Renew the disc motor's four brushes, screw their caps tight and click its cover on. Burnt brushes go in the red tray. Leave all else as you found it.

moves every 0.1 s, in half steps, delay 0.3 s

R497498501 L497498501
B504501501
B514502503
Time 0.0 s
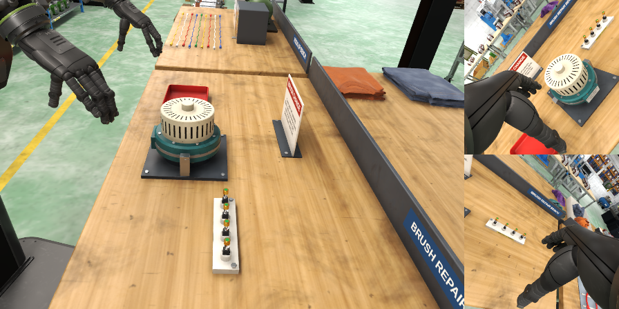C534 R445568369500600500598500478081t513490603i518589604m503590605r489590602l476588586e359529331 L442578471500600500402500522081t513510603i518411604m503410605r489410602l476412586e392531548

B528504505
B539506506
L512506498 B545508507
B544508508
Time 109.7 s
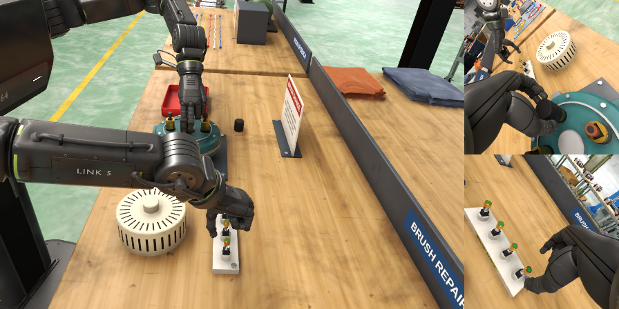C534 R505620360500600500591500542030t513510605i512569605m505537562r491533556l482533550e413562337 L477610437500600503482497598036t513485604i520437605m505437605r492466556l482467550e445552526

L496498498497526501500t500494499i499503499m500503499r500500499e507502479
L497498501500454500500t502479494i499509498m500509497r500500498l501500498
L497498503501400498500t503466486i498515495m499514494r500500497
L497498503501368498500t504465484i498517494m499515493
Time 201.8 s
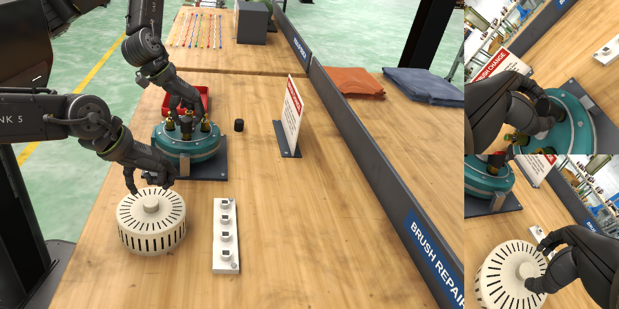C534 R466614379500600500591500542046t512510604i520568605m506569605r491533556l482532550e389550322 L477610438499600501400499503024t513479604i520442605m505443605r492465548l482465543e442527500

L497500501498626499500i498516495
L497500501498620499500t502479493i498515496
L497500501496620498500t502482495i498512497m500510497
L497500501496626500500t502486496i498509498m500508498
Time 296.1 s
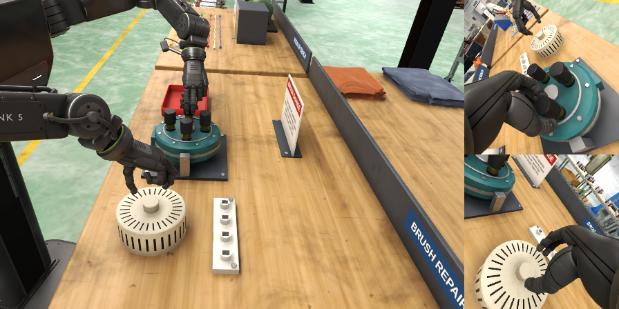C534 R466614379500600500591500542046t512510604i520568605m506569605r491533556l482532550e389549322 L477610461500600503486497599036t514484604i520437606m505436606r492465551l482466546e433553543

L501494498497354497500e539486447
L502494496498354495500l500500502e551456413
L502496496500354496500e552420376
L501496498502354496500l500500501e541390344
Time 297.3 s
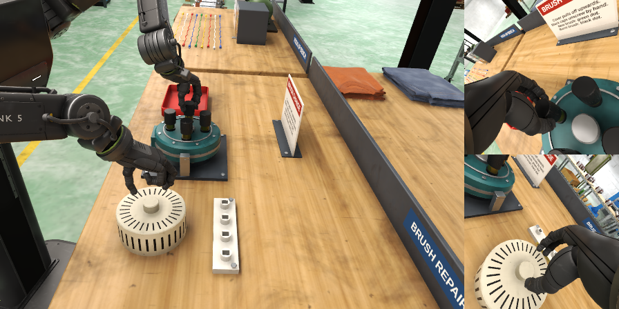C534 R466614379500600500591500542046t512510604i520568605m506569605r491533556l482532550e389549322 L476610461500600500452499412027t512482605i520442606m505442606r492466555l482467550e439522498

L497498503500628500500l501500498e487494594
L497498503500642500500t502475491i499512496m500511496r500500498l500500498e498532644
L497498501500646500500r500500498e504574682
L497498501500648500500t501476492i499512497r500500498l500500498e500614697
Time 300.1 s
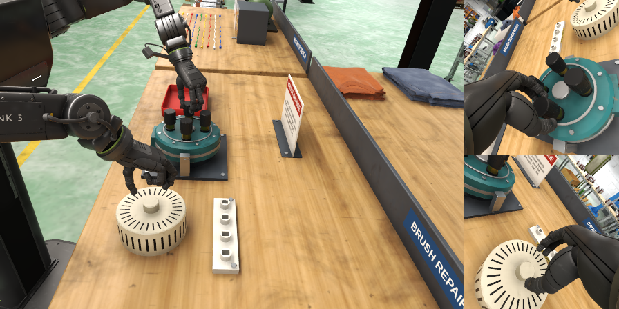C534 R466614379500600500591500542046t512510604i520568605m506569605r491533556l482532550e390549322 L476610461498600502433497574034t514483604i521436606m505437605r492465547l482465543e431549544

L499498497502354496500t500501500r500500502l500500501e538390341
L499498502503354497500l500500501e521382320
L500496504505352498500t500496500i500505499m500504500r500500503l501501503e501390312
L500494504505352498500i500506499m500505500e488414315
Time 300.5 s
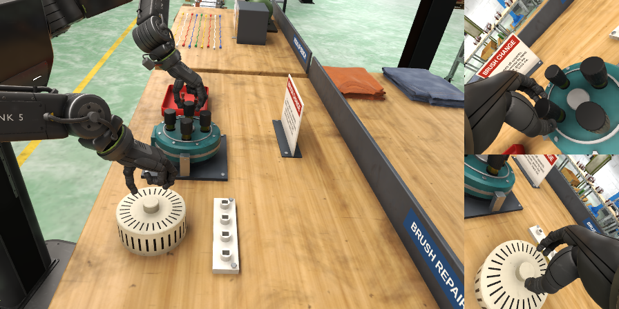C534 R466614379500600500591500542046t512510604i520568605m506569605r491533556l482532550e390549322 L476610460498600499400498492035t513484604i520437606m506437605r492466553l482467547e438543533

L499492502503368499500i500505500m500505500e489454355
L498494499503412499500t500499500i500499500m499500500
Lt501491499i499502500m499503499r500500499l500499500
L497498503500486500500t502482495i499507498m499508497r500500497l500499498
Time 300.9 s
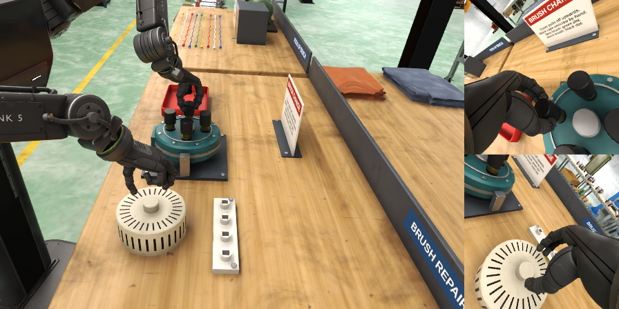C534 R466614379500600500591500542046t512510604i520568605m506569605r491533556l482532550e390549322 L476610461499600499431499427029t513482604i520441605m506440605r492466555l482468549e440525504

L497498503t503475491i498512496m500512495
Li499510497l501500498
L498498504500502500500t502475491i499512497m500512496r500500498l500500498
L498498504500538500500r500500498e492486510
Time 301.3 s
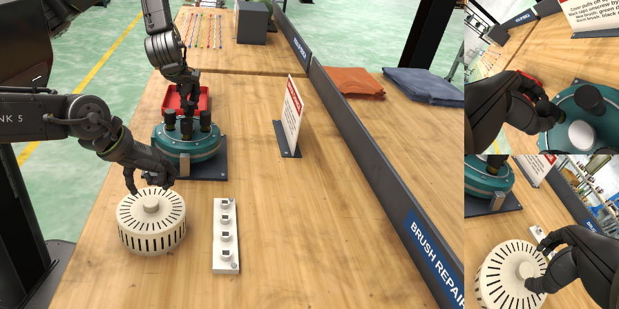C534 R466614379500600500591500542046t512510604i520568605m506569605r491533556l482532550e389549322 L476610460500600500464500407024t513479604i520443605m505443605r492466554l482467548e439522493

L498498504500582500500i498512497r500500498l500500498e480474533
L498498504500620500500t501479493i498509497m500510496r500500498
L497500503499638502500t501484495i498506498m500507497r500500498l500499498e492514622
L497500503499646502500t500489497i499504499m500505498r499500498e503562668
L497500501498646499500t500492498i499503499m500504499r499500498l500499498e504606697
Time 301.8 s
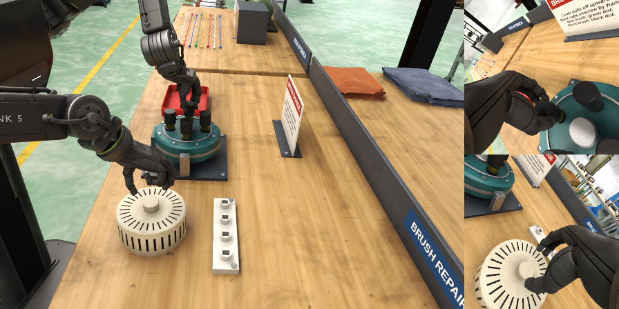C534 R466614378500600500591500542046t512510604i520568605m506569605r491533556l482532550e389549322 L477610460500600500448500415023t513479604i521444605m505443605r492466551l482467546e438520495

L499500502498646499500t499491498i499505499r500499498e490634695
L498498504499644497500t500485496i499508498m500508497r500499499l500499499e474634667
L498500504499644497500t501477493i499512497m500512496r500499499e462614632
L498500506499642497500t502475491m500512495r500499499e465584589
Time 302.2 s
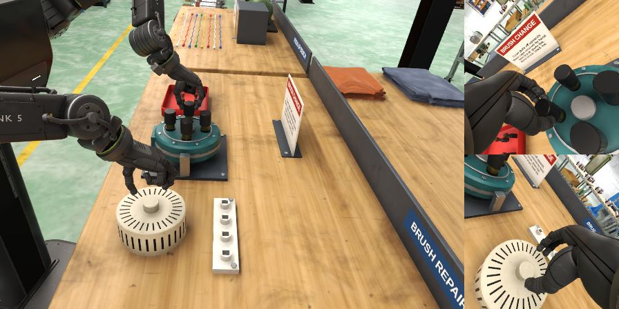C534 R466614379500600500591500542046t512510604i520568605m506569605r491533556l482532550e390549322 L476610460498600500402498478024t513479604i520443605m505442605r491466549l482466544e437526518

L500500504496638498500t502475491i498513496m500513495
L501500503496632498500e494560530
L501498503496630500500t501477492
L501498503496636500500t501479493i498512497m500512496
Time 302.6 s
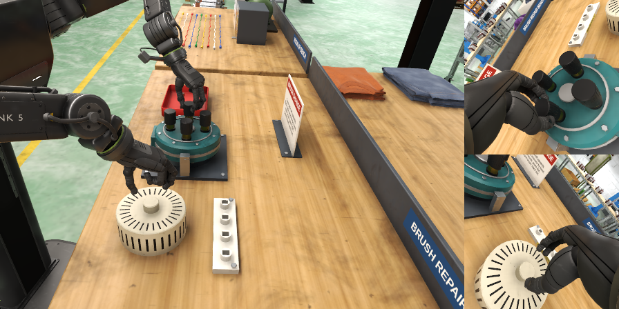C534 R466614379500600500591500542046t512510604i520568605m506569605r491533556l482532550e389549322 L476610460498600502418498557023t513478604i520443605m505442605r492465547l482465543e432545541

L501500503495642502500t500482494i499510497m500510497
L499500502495646502500t499485496i499509498m500508498e559534431
L500498500495626502500t499492498i499505499m500505499
L498498499495582502500t500499500i499501500m500501500
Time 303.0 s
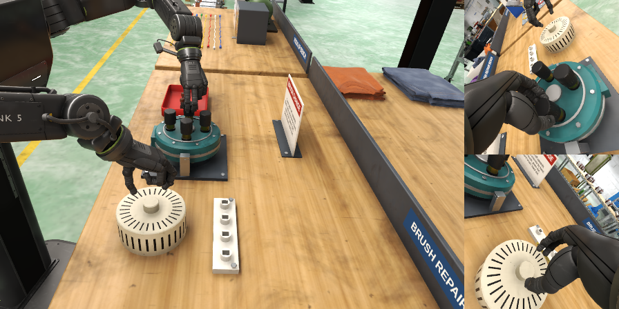C534 R466614379500600500591500542046t512510604i520568605m506569605r491533556l482532550e389549322 L476610461500600503470497595023t513478604i520442605m505443605r492464547l482465543e433554544

L497500501497520501500t500501500i500499500m500500499
L497500501500452500500t500501500i500499500m500499500e480490528
L497500503500402500500t499501500i500498500m500498500
L497498503500374500500t500502500i500498500m500497500e449466559
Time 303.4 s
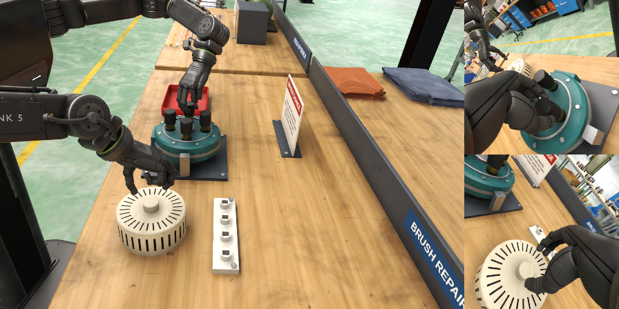C534 R466614379500600500591500542046t512510604i520568605m506569605r491533556l482532550e390549322 L477610461500600501544499590024t514478604i520442605m505442605r492464547l482465543e441559534

L497496501498368499500t499505500i499496500m500495500r500501502l500500501
L498496499496368498500r500502505l500500503
L496496498496372498500t499503500m500499500r500500504l500501503e474458515
L494496498496374498500i500501500r500500503l501502505
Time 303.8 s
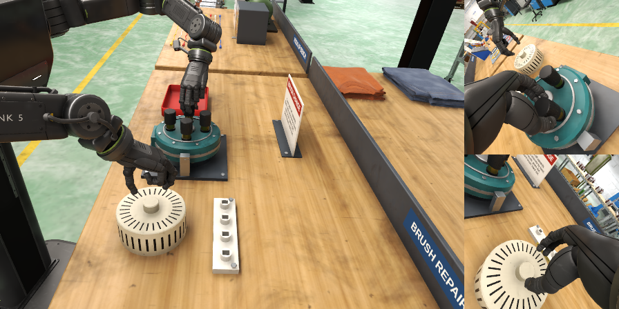C534 R466614379500600500591500542046t512510604i520568605m506569605r491533556l482532550e389549322 L477610461500600502511498599029t514480604i520439606m505439605r492464547l482465543e436556541

L497496497496372498500r500500502
L499496497497368497500l500500502
L502496496499364497500r500500502l500500501e546474431
L503496499499362497500l500500501e553458405
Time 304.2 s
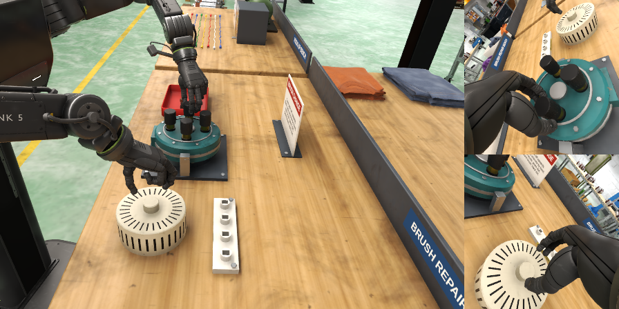C534 R466614379500600500591500542046t512510604i520568605m506569605r491533556l482532550e389549322 L476610461499600502441498580036t513485604i519436606m505436605r492465552l482466546e431549545

L501496498501360498500r500500502e551426374
L498498499501362498500e535400348
L498496499503362497500e519388326
L499496502505360498500e498394317
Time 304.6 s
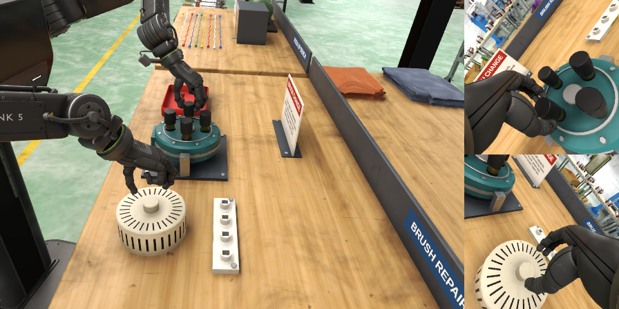C534 R466614379500600500591500542046t512510604i520568605m506569605r491533556l482532550e390549322 L476610461498600500402498517036t513485604i520437606m505436605r492466554l482467549e436545536

L498494504505360498500t500497500i500504500m500503500e484412316
L499494502503360499500t500495500i500505500m500505500e484446337
L500494500501370498500i500505500m500505500e490480374
L498496499500408500500t500499500i500501500m501500500
